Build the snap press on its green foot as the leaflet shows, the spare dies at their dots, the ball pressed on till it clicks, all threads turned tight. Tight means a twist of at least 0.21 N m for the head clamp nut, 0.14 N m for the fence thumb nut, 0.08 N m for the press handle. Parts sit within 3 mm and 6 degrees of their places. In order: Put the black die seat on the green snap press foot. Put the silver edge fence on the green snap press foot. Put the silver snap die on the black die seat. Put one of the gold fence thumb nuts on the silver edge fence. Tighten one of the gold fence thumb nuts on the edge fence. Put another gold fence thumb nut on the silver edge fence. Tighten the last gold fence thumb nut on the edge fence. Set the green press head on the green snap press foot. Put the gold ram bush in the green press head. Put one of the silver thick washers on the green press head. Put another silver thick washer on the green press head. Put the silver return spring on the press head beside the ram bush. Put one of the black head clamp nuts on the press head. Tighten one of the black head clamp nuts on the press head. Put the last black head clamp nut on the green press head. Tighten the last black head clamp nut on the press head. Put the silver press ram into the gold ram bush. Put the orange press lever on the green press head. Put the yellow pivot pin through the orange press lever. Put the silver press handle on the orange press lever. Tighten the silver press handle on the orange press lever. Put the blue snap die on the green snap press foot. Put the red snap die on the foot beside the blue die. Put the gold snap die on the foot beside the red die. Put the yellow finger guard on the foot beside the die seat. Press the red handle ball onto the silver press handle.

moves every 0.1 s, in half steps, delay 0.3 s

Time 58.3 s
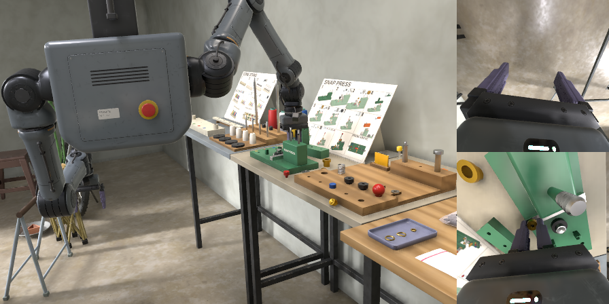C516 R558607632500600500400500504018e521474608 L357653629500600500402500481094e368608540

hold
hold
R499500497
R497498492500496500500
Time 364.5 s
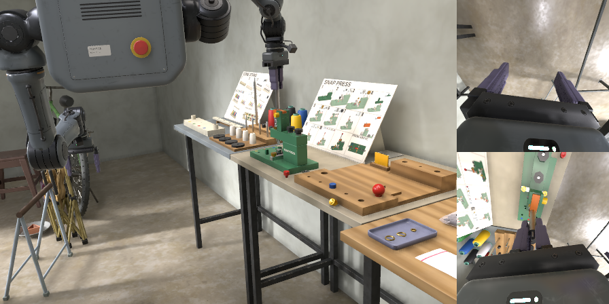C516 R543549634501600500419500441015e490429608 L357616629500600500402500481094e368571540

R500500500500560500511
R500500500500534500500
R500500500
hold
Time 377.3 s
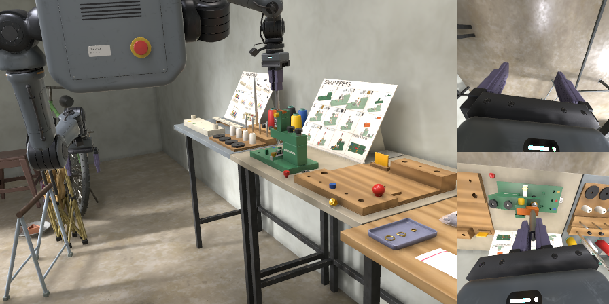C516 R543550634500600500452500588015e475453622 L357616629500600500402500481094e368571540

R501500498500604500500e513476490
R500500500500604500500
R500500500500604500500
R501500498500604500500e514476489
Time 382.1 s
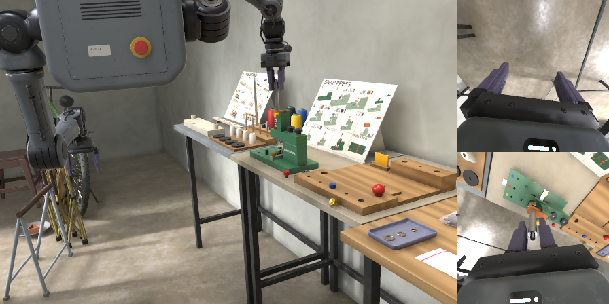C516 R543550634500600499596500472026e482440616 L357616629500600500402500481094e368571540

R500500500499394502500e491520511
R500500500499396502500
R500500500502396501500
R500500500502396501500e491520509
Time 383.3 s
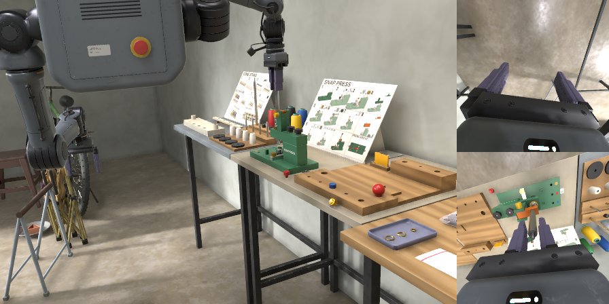C516 R543550635500600500454500589026e475454623 L357616629500600500402500481094e368571540

R500500500
hold
hold
hold
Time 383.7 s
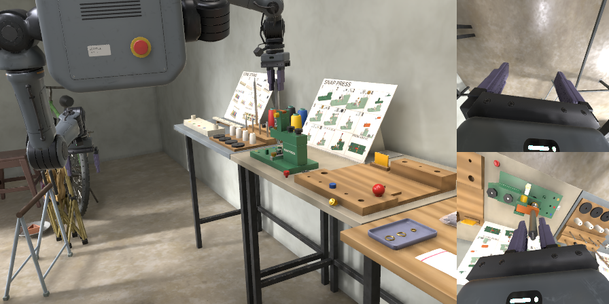C516 R543550634500600499418500557026e475456624 L357616629500600500402500481094e368571540

hold
hold
R500500500500524500500
R500500500500552500500
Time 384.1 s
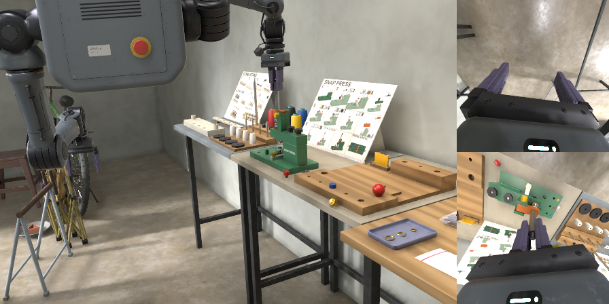C516 R543550634500600499418500557015e475456624 L357616629500600500402500481094e368571540

R500500500501578498500
R500500500501596498500
R500500500500602500500e510476491
R500500500500604500500
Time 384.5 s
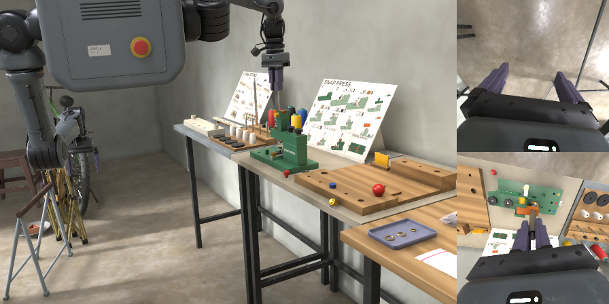C516 R543550635500600499436501577015e475455623 L357616629500600500402500481094e368571540

R501500498500604500500
R501500498501604498500e509476489
R500500500501606498500
R500500500500606500500
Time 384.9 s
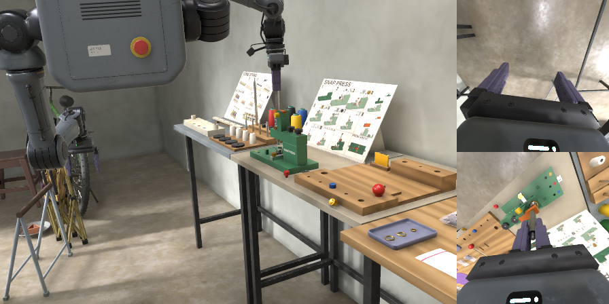C516 R543551635500600499520501598015e477450621 L357616629500600500402500481094e368571540

R500500500500604500500e512476488
R500500500500604500500
R499500497500604500500
R499500497500604500500e515476487
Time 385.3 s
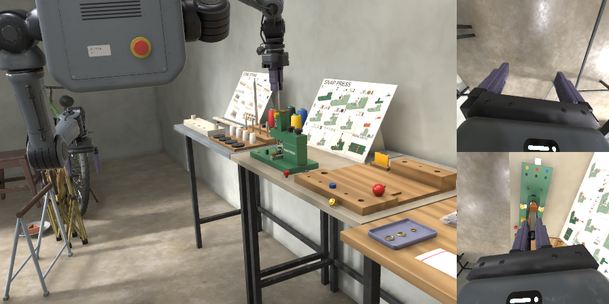C516 R543551635500600500585500553015e479445619 L357616629500600500402500481094e368571540

R500500500498604499500
R500500500500606500500
R500500500500604500500e520476485
R498500499500604500500
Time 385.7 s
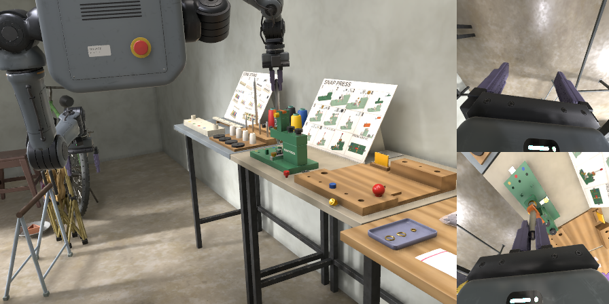C516 R543551635500600500597500475015e482440616 L357616629500600500402500481094e368571540

R498500499500604500500
R500500500500606500500
R500500500499604502500e525476483
R500500500502604501500
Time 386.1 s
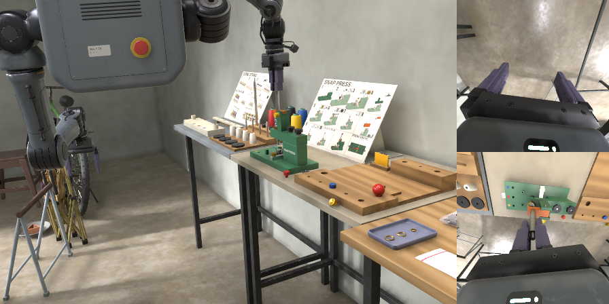C516 R543551634501600500549500413015e485435613 L357616629500600500402500481094e368571540

R498500499502604501500
R498500499502604501500
R500500500500604500500e529478480
R500500500501606503500
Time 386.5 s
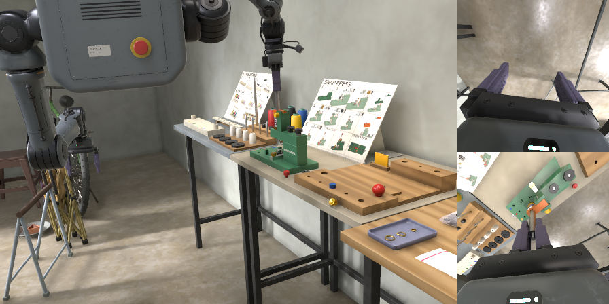C516 R543551634501600500470500405015e490430609 L357616629500600500402500481094e368571540

R500500500502606501500
R499500502502600501500
R497500501502584501500
R498500499502562501511
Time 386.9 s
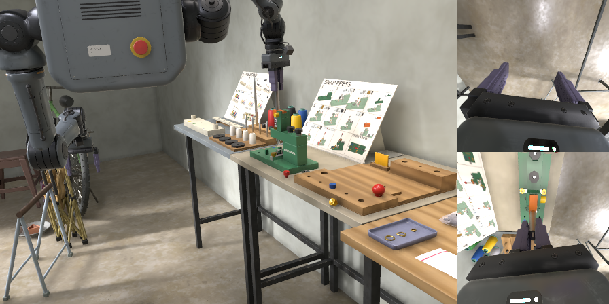C516 R543551634501600500410500456015e496426605 L357616629500600500402500481094e368571540

R500500500502534501500
hold
hold
hold
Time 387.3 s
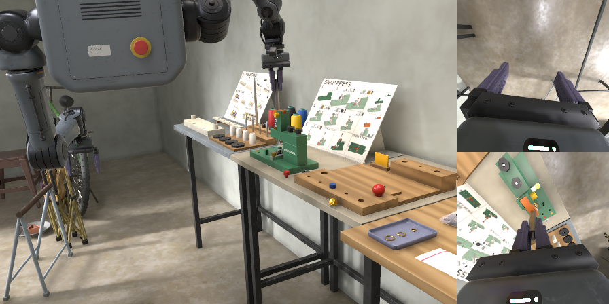C516 R543551634501600500400501503015e499424603 L357616629500600500402500481094e368571540

R500500500500500500500
R500500500500496500500
R500500500500474500500
R500500500500450500500
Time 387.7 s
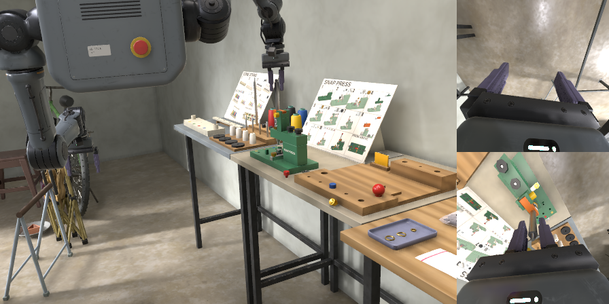C516 R543551634500600500400500503026e499424603 L357616629500600500402500481094e368571540

R500500500500424500500
R500500500500404500500
R500500500500398500500e480514515
R500500500500396500500
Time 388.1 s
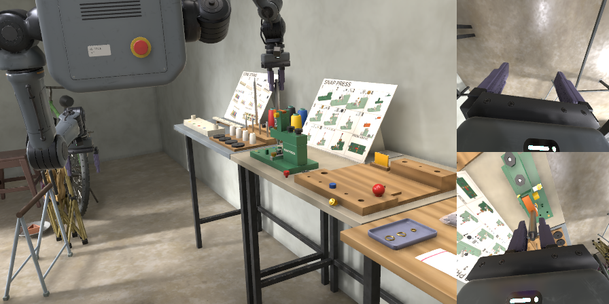C516 R543551634500600500406500467026e496426605 L357616629500600500402500481094e368571540

R500498500500394500500
R500500500500394500500
R499500502500396500500e479518517
R500500500500396500500
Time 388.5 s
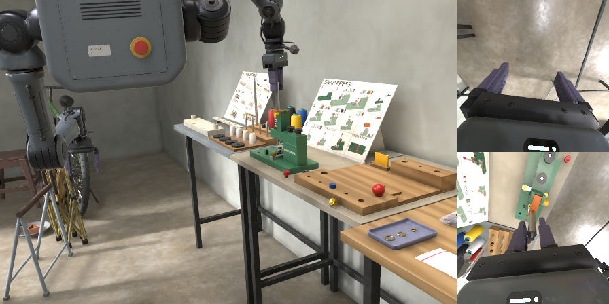C516 R543550634500600500459500409026e491429609 L357616629500600500402500481094e368571540

R500500500500396500500
R500500500500394500500e481520513
R502500501500394500500
R500500500500396500500
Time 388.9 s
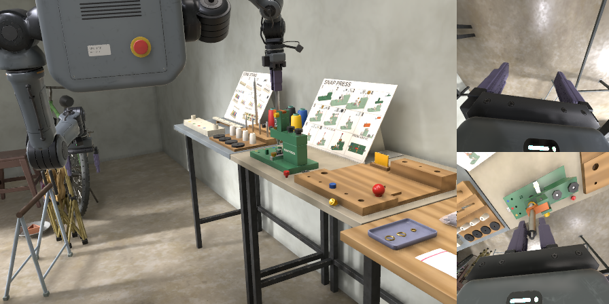C516 R543551634500600500537500407026e486434613 L357616629500600500402500481094e368571540

R500500500500396500500e484520512
R500500500500396500500
R500500500500394500500
R500500500500394500500e488520512
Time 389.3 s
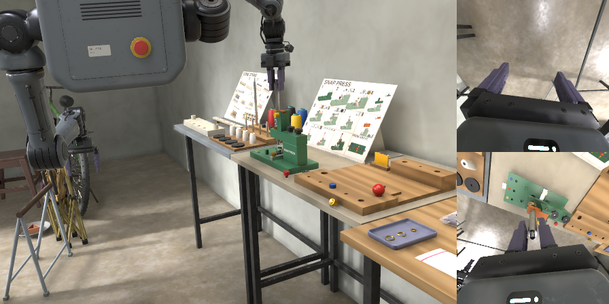C516 R543550634500600500593500464026e482439615 L357616629500600500402500481094e368571540

R500500500500396500500
R500500500500396500500
R500500500500396500500
R500500500500394500500e491520509
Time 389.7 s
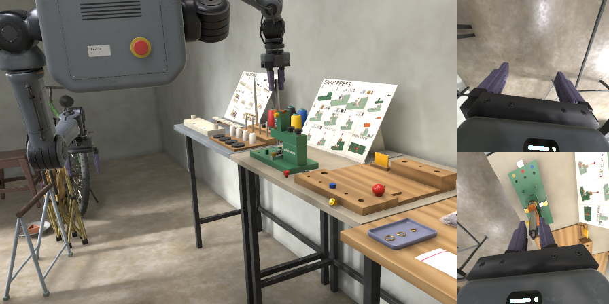C516 R543550634500600500590500543026e479444618 L357616629500600500402500481094e368571540

R500500500500394500500
R500500500500398500500
R500500500500416500500e495516507
R500500500498438499474
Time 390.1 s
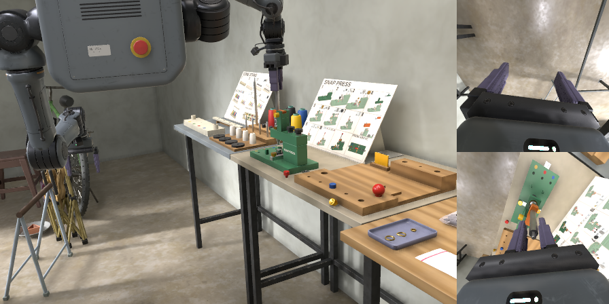C516 R543550634500600500530499595026e476449621 L357616629500600500402500481094e368571540

R500500500498466499500
R500500500
hold
hold
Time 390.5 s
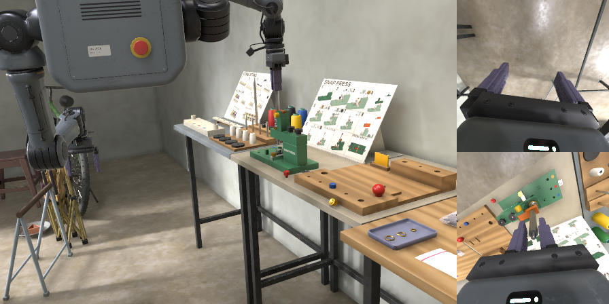C516 R543550635501600500482500598025e475452622 L357616629500600500402500481094e368571540

hold
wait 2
R501500498500526500500
R501500498500554500500
R500500500500578500500e510478491
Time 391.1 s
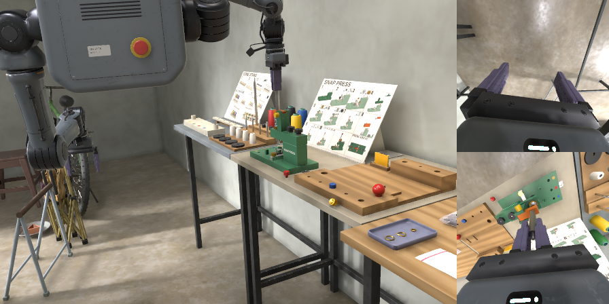C516 R543550635501600500482500598015e475452622 L357616629500600500402500481094e368571540

R500500500500596500500
R501500498502604501500
R501500498502606501500
R498500499500608500500e515474487
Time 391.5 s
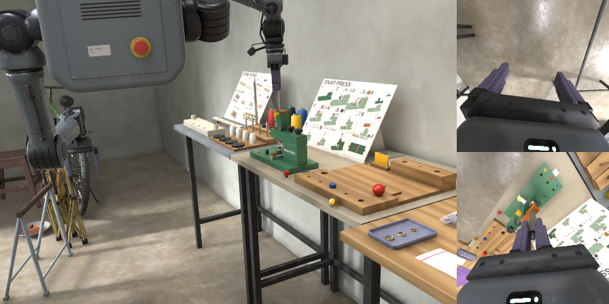C516 R543550635501600500538500592015e477448620 L357616629500600500402500481094e368571540

R498500499500606500500
R500500500500606500500
R500500500500606500500
R501500498500606500500e518474484
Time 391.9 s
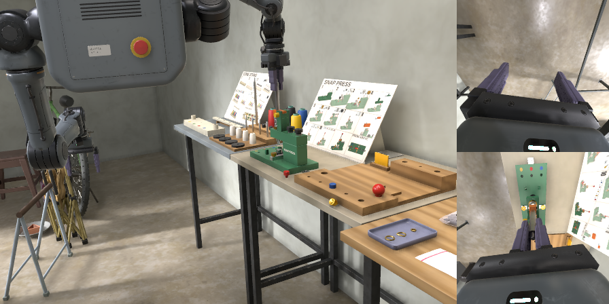C516 R543550634501600500594499535015e479443618 L357616629500600500402500481094e368571540

R499500497502606501500
R499500497502606501500
R498500499499606502500
R500500500499608502500e524476485
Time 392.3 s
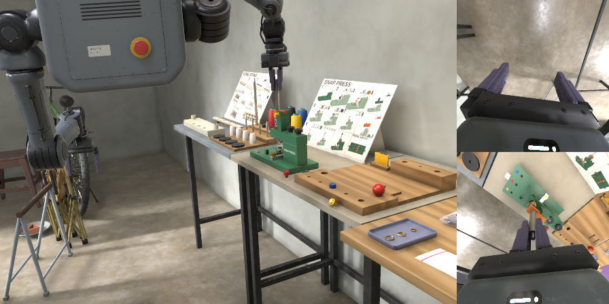C516 R543550634500600500589500455015e483438615 L357616629500600500402500481094e368571540

R498500499500606500500
R498500499500606500500
R498500499499606502500e528478482
R500500500499606502500
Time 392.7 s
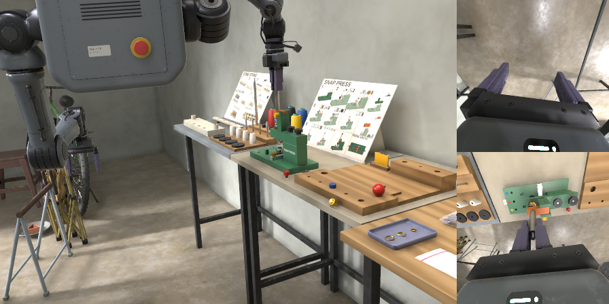C516 R543550634501600500527500404015e487433612 L357616629500600500402500481094e368571540

R501500498500608500500
R499500497500610500500
R499500497497602501500
R499500497497570501500e521486487
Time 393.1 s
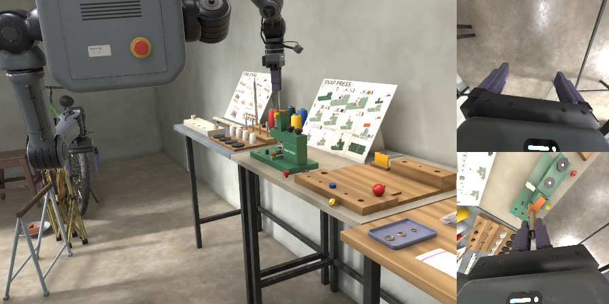C516 R543550635500600501448501414015e492429608 L357616630500600500402500481094e368571540

R499500497497538501500
R499500497499524502500
R497500497499520502500
R497500497498520499500
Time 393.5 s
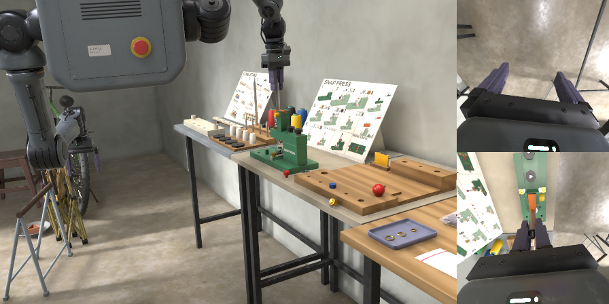C516 R543550635500600500412500453015e496426605 L357616629500600500402500481094e368571540

R497500497497520501500
R499500497499512502500
hold
hold
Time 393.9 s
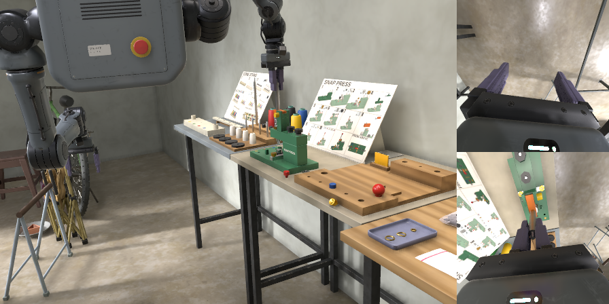C516 R543550634500600500405500467015e497426605 L357616629500600500402500481094e368571540

R498500499499500502511
hold
hold
R498500499
hold
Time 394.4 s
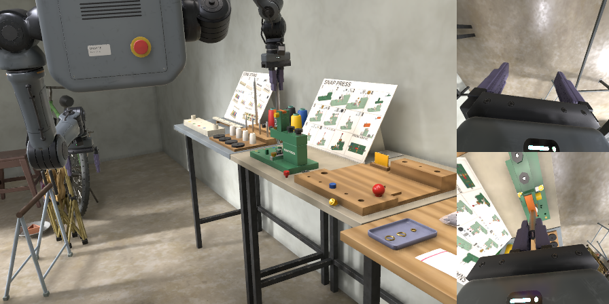C516 R543550634500600500405500469019e497425604 L357616629500600500402500481094e368571540

hold
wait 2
R500482500
R500464500
R500454500
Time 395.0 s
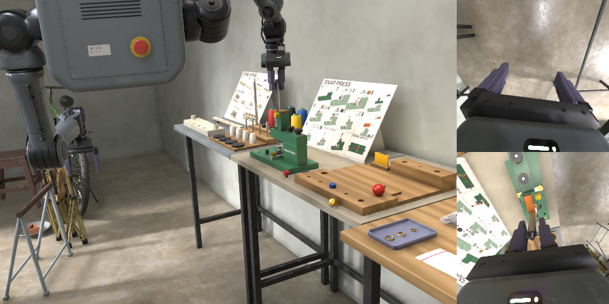C516 R543550634499600500405499469026e497425604 L357616629500600500402500481094e368571540

R501452498
R505462485
R510482467499498502510
R520510441500498504500
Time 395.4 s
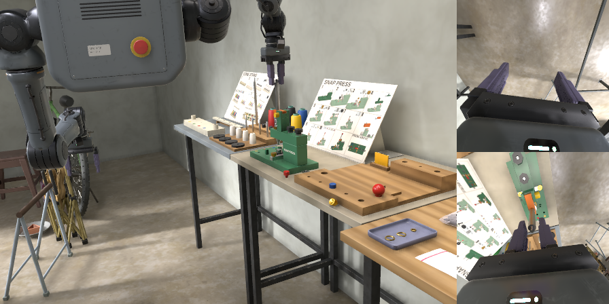C516 R543542634500600500405500469026e494421599 L357616629500600500402500481094e368571540

R529536421502498505500e539500496
R532556407504496506500
R534566404504496506500
R531572405502496505500
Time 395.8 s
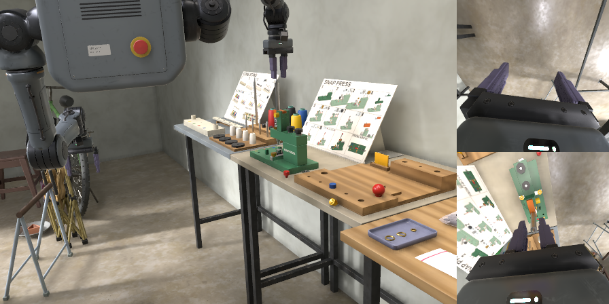C516 R546541624497600501405498468026e498419597 L357616629500600500402500481094e368571540

R531574405503498503500
R531574405504498502500
R531574405504496502500e604552498
R529576406504496502500e607558486
